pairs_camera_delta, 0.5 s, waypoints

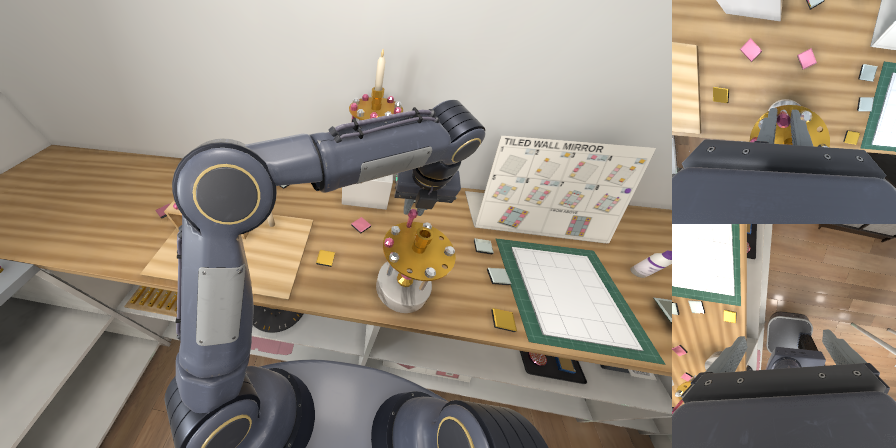R 499 205 235, 0 66 75, 7 75 -66, 110. L 177 -34 557, 4 44 90, 99 10 -10, 19. Base. Head 8 49. Camera 1505, 0 -66 -75

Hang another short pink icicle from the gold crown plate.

R: position x=-1 y=+0 z=+0 rotation rx=-0.1 ry=-0.2 rz=-0.1 | L: position x=+0 y=+25 z=+29 rotation rx=+0.0 ry=-0.4 rz=+0.3 grip=-4 | base forward=+0 left=+0 turn_left=+0.1
